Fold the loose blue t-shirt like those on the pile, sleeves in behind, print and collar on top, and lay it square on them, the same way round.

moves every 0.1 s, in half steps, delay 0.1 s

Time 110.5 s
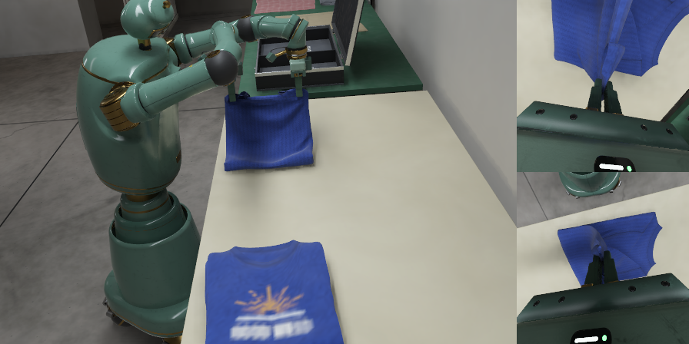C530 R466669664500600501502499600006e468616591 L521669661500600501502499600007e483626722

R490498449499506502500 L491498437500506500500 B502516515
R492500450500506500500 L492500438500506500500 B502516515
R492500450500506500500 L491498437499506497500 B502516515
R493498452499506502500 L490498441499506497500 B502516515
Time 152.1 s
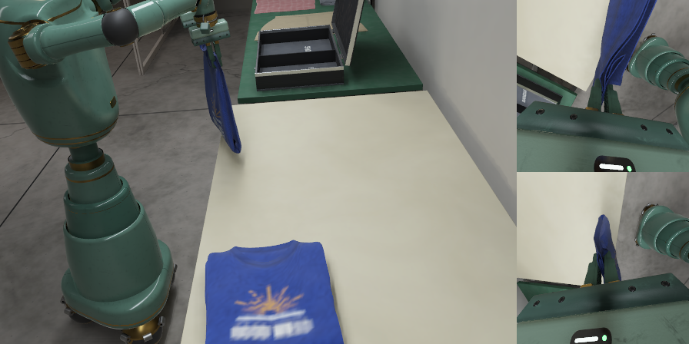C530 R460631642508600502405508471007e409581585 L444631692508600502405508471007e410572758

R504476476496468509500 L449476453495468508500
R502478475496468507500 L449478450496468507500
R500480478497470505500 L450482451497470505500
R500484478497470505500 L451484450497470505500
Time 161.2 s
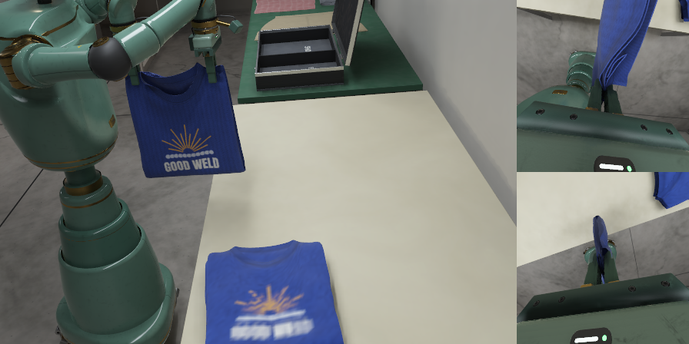C530 R463621581500600500486500401007e415585532 L410621588500600500486500401007e409560663

B512445506
B513444506
B513441507
B513439508
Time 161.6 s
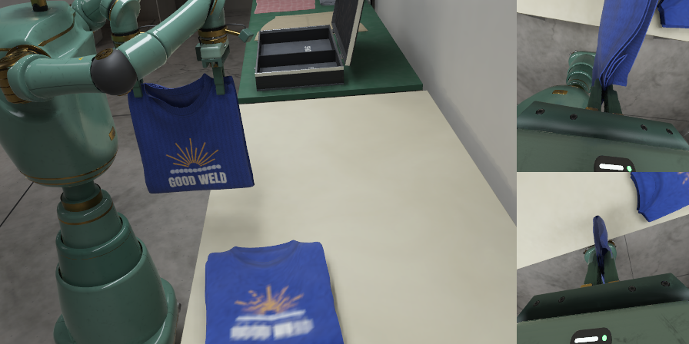C530 R470621559500600500488500401007e422585510 L417621565500600500488500401007e414560640

B514440507
B514439507
B514438507
B514437507
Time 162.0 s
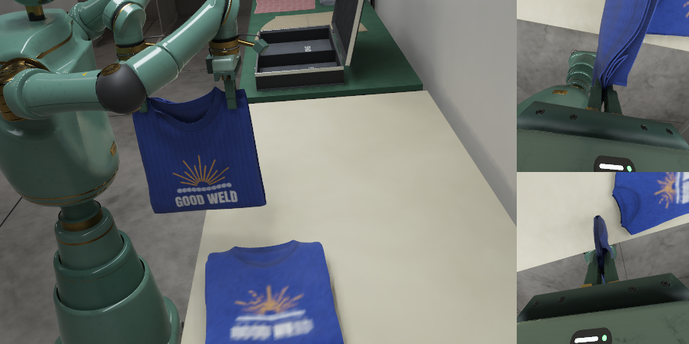C530 R478621535500600500491500400007e431585486 L425621540500600500491500400007e420560616

B514436508
B514437508
B514436507
B514439507
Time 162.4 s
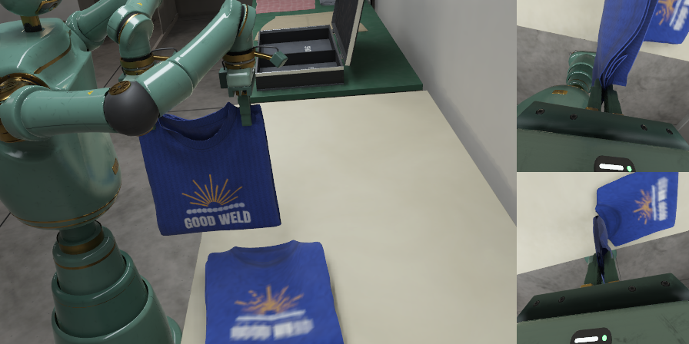C530 R487621511500600500493500400007e441585460 L433621515500600500493500400007e427560590

B514438507
B513441507
B513442507
B513443507
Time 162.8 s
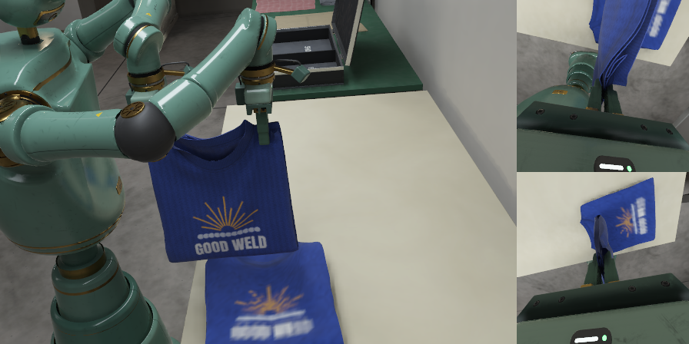C530 R496621488500600500495500400007e451585436 L442622490500600500495500400007e435560565

B512444507
B511447506
B511450505
B511451506
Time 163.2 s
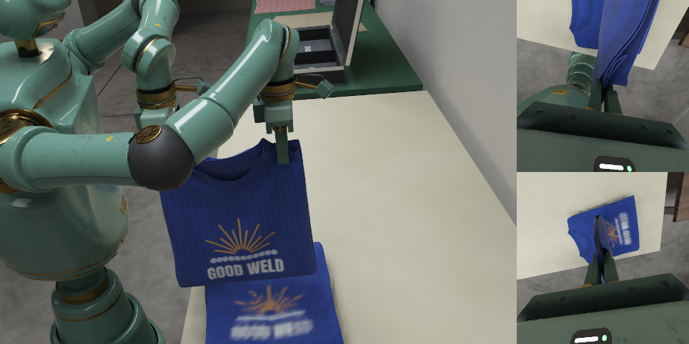C530 R504621467500600500497500400007e461585414 L451622469500600500497500400007e442560544

B510455506
B509459505
B509461504
B508464504
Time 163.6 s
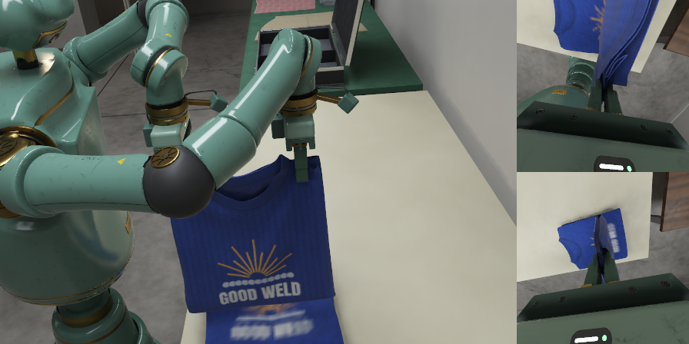C530 R512621451500600500499500400007e469585397 L458622452500600500499500400007e448560525

B507467504
B506471503
B506475503
B505479503
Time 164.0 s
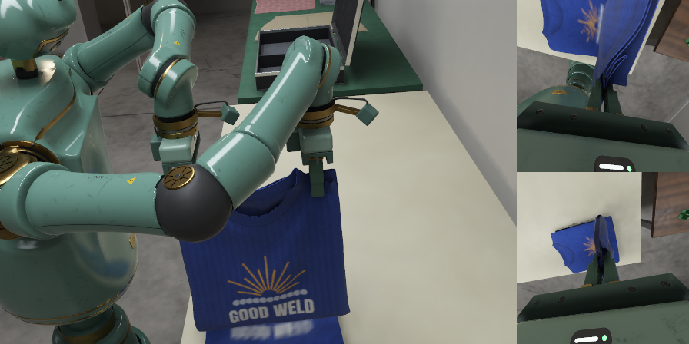C530 R517621439500600500500500400007e475585384 L463621439500600500500500400007e452560512

B504483502
B503487501
B502490501
B501494501
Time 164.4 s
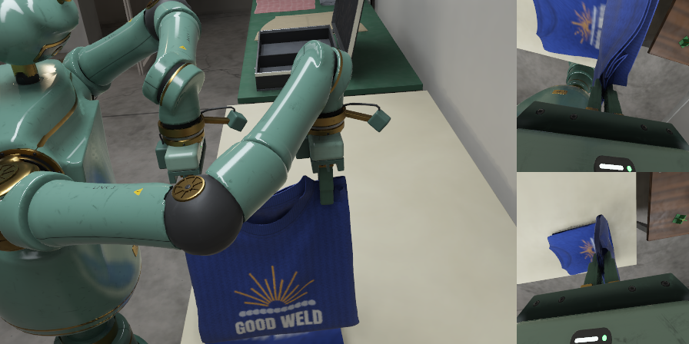C530 R520621433500600500500500400007e479585377 L466621433500600500500500400007e455560505

hold
hold
hold
hold
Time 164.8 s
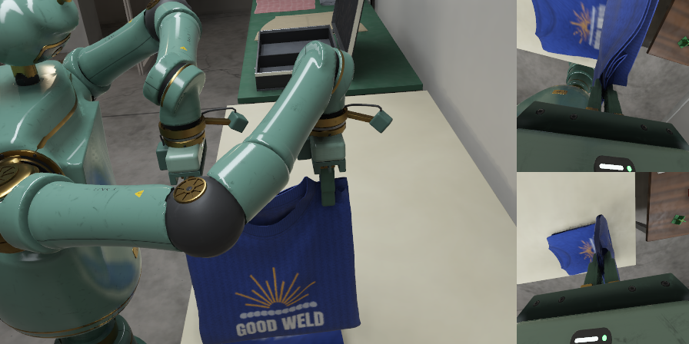C530 R520621433500600500500500400007e480585376 L466621432500600500500500400007e456560504

hold
hold
hold
hold
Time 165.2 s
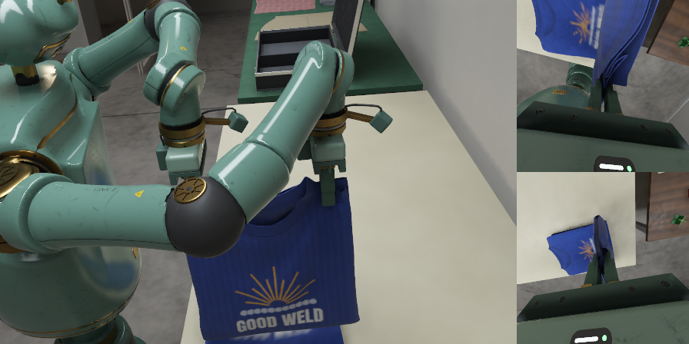C530 R520621432500600500500500400007e479585376 L466621432500600500500500400007e456560504

hold
hold
hold
hold
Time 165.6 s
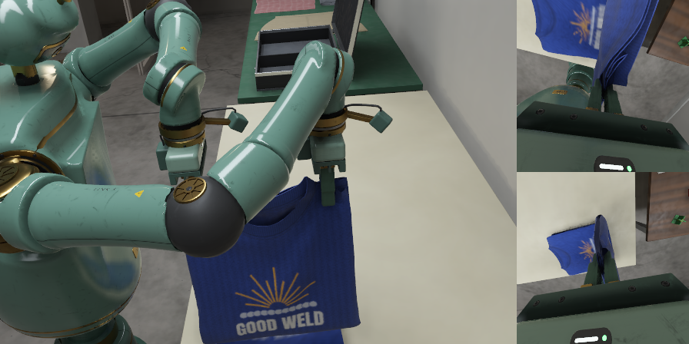C530 R520621432500600500500500400007e479585376 L466621432500600500500500400007e456560504

R497502498 L497502498
R493506496497500501500 L496506495497500501500
R493510493496500500500 L493510493496500500500
R493510493496498500500 L493510493496500500500
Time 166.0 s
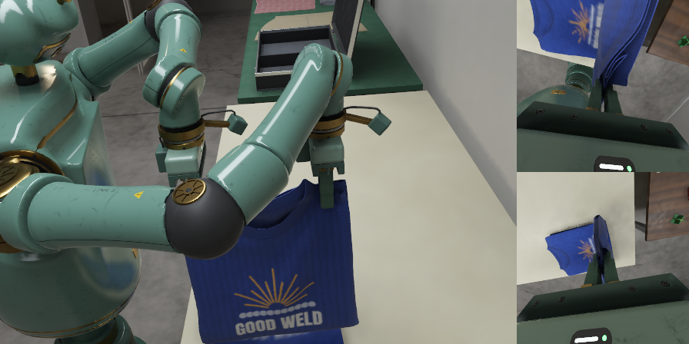C530 R519622432500600499500499400007e479585375 L466623432500600499500499400007e456560504

R491512492494498501500 L491512492494500501500
R489514491493500500500 L489514491493500500500
R489514491494500498500 L490514489494498498500
R489514491494500498500 L490514489494498498500
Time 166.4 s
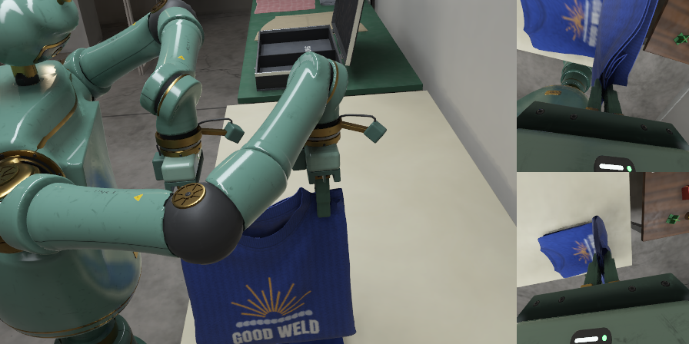C530 R517626430500600494501494400007e479586374 L464626430500600495500495400007e457562505

R489512491494500501500 L489514491494500501500
R491512492494498501500 L491512492494500501500
R494510494 L493508493496500500500
R493506496497500501500 L493506496
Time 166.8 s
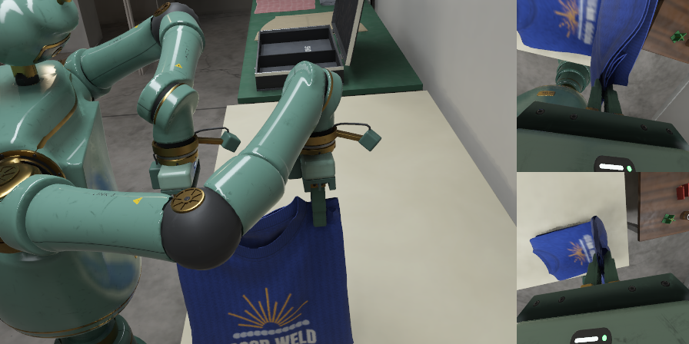C530 R516629428500600491501491400007e478587373 L462629428500600491501491400007e458564505

R495502497 L495504497
hold
hold
L500498500497500501500
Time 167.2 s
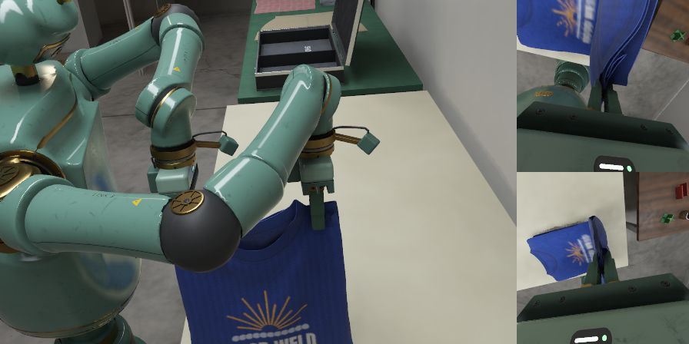C530 R515630427500599490501490401007e478587372 L462630427500600490501490400007e458565504

hold
hold
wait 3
R498502499498500499500 L497502501
R498508499 L497508498
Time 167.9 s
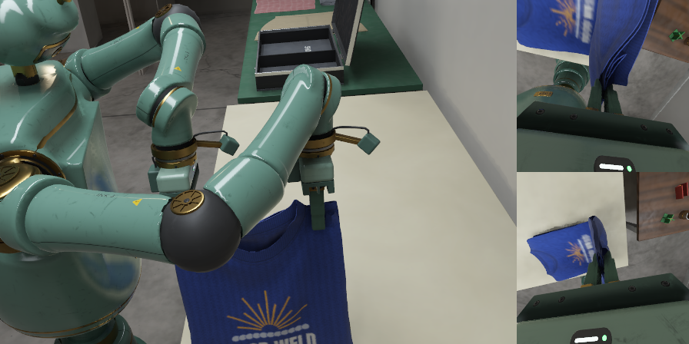C530 R515630427500599490501490401007e478587372 L462630427500599489501489401007e458565505

R497510498497498501500 L497510498498500499500
R497510498496498500500 L497510498496500500500
R497512501496500500500 L497512501
R496512502496500500500 L496512502496500500500
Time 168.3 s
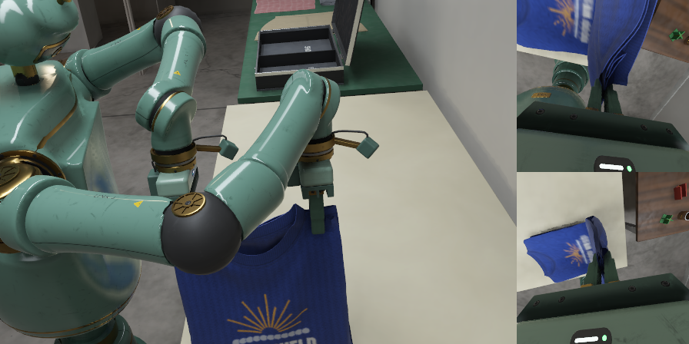C530 R515631427500599488501488401007e478588372 L461631427500599489500489401007e459566505

R497510505496500500500 L498510506496498500500
R499508513496500500500 L497510512493500500500
R499508523493500500500 L499510523493500500500
R500510533490500501500 L500510533493500500500
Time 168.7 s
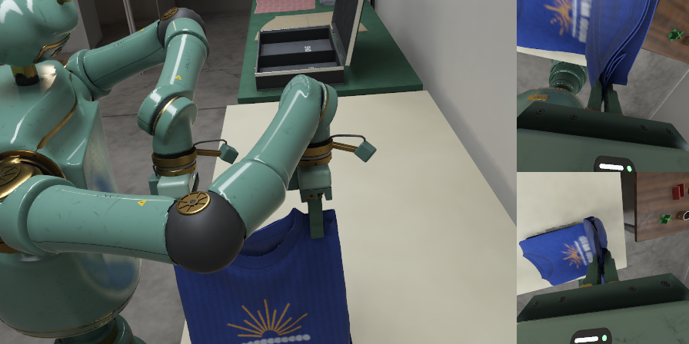C530 R514634428500599485501485401007e479589374 L461634427500599485501485401007e460567508

R498510539491500499500 L498510539490500501500
R497512541489500498500 L499512542488500500500
R498516539488500500500 L500516540488500500500
R500518540488498500500 L498518539488500500500
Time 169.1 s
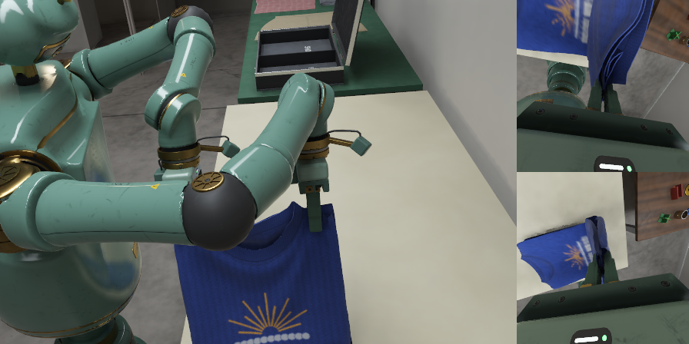C530 R514637436500597478500478403007e483588384 L461637436500597477501477403007e463569520

R500520540487498499500 L500522540487500501500
R498524539486500500500 L499524542487500501500
R499526542486500500500 L499526542486500500500
R499526542487500499500 L500526540486500500500
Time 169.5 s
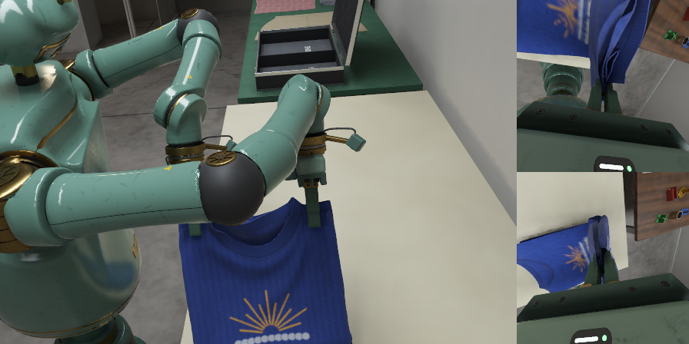C530 R514642445500595468501468405007e485588396 L461642445500595468501468405007e464575533

R498526539487500499500 L498528539488500500500
R499526538487500499500 L498528539488500500500
R498526537488500500500 L498528537488500500500
R498526537488498500500 L498528537488500500500
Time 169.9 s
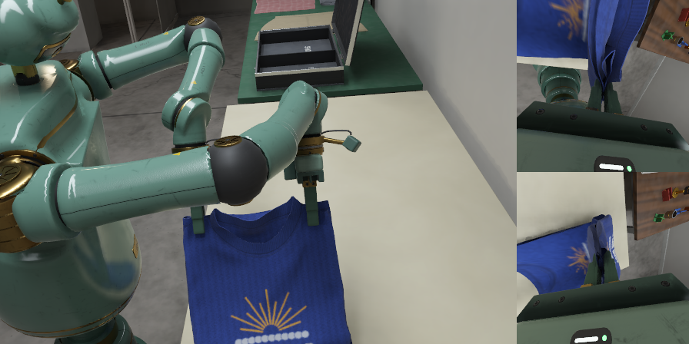C530 R514647452500591459501459409007e486590410 L461647452500592460501460408007e464583547

R500526533489498498500 L500528533488500500500
R499526531489500498500 L499528531490500501500
R499526531491500499500 L499528531490500501500
R500524529491500499500 L499526531491500499500
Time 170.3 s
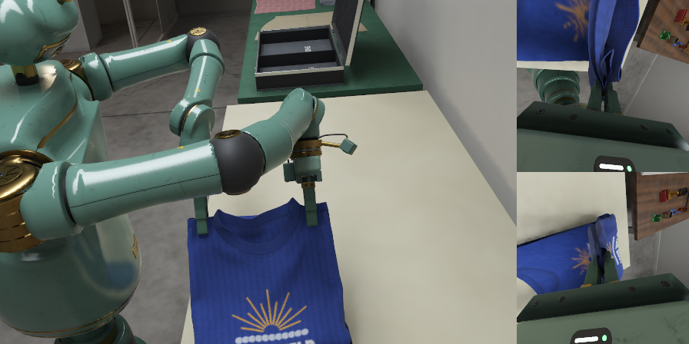C530 R514654461500587451501451413007e485594423 L461654461500587451501451413007e460592559

R499524528491500499500 L499524528491500499500
R498522525491500499500 L498524525493500500500
R499522521493498500500 L499522523493500500500
R500520519494498498500 L500520519493500500500
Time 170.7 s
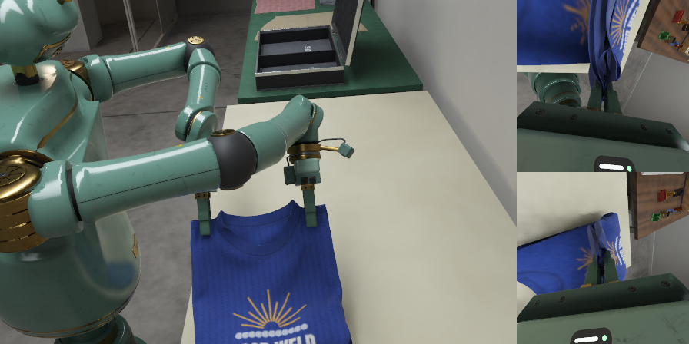C530 R514660467500583445500445417007e481599435 L461660467500584445501445416007e455599568

R500518519494500498500 L499518516494500501500
R499514516496500500500 L499516516496500500500
R499508509 L499510509
hold
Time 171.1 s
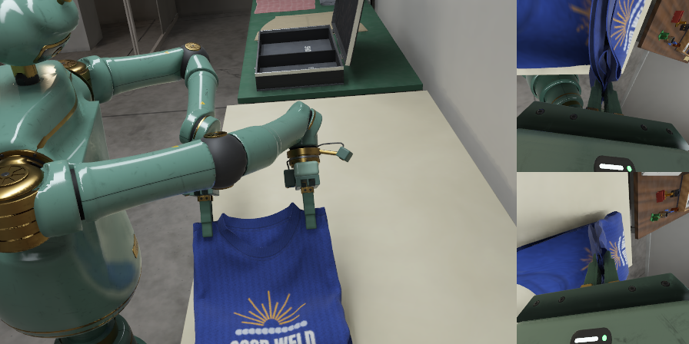C530 R514664471500581442501442419007e477604443 L461664471500581442500442419007e451604573

hold
hold
hold
hold
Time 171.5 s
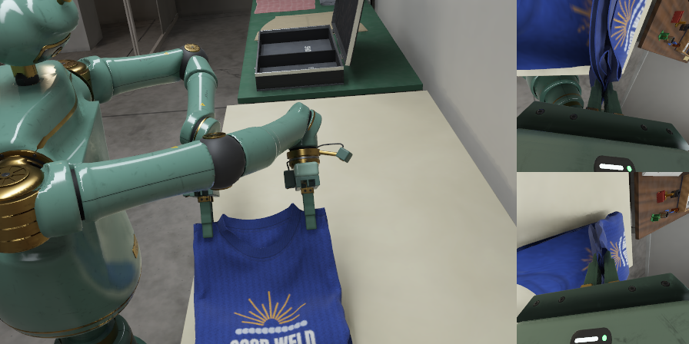C530 R515665471500581442501442419007e476605444 L461664471500581442500442419007e451604573

hold
hold
R498498496 L498498499
R499498494 L498498496 B501501501
R499500490 L498500492 B501503502
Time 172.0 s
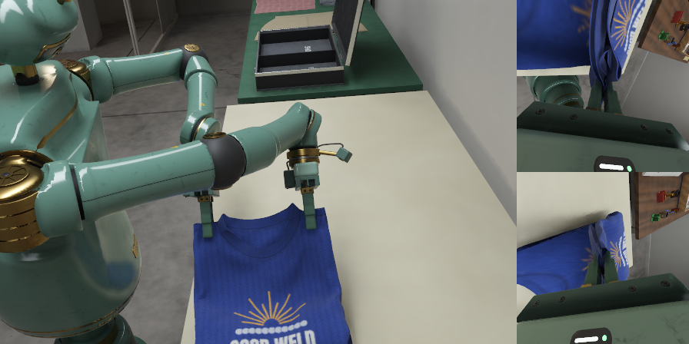C530 R514664471500581442501442419007e477604443 L461664471500581442500442419007e451604573

R498500489 L499500490 B501504502
R497498486498502499500 L499498487 B501505502
R497498482 L497498482498502499500 B502506503
R498500477499502502500 L496500481 B502507504
